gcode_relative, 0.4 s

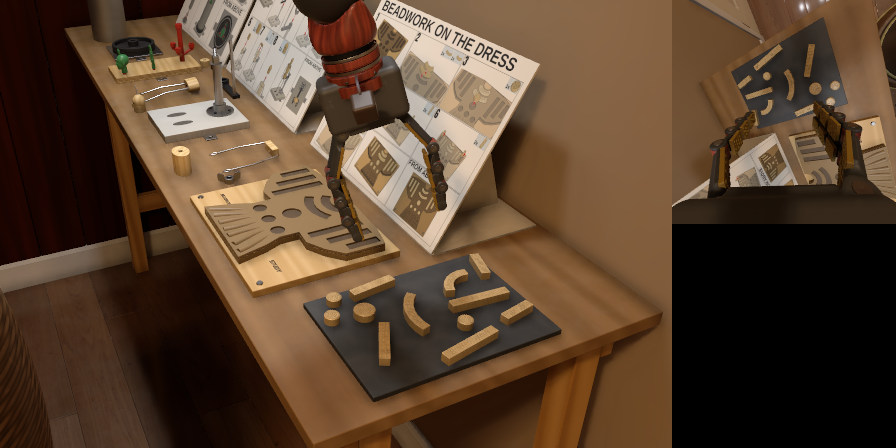R 583 -244 144, 17 -24 -96, -72 64 -29, 93. Camera -22 -696 579, 63 58 -52, 67 -74 0

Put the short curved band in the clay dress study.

G91 G1 X57.4 Y-26.0 Z-40.3 A10.8 B5.5 C-23.9 S39.1
